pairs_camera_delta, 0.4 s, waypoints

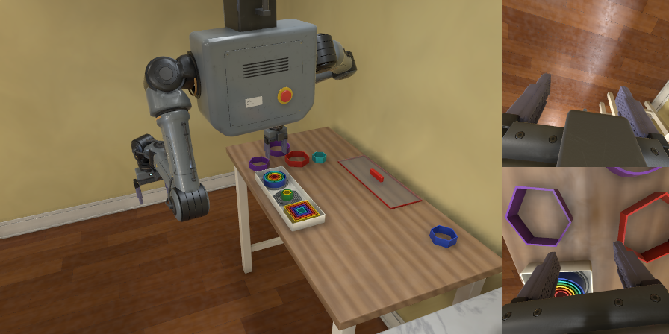R 114 -65 1703, 5 86 50, 89 -27 37, 75. L -355 107 1394, 5 86 51, 91 -24 33, 94. Base. Camera 1753, -5 -86 -51

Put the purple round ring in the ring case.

R: position x=+14 y=-50 z=+110 rotation rx=+0.2 ry=+0.0 rz=-0.1 | L: position x=+0 y=+0 z=+0 | base forward=+0 left=+0 turn_left=+0.0
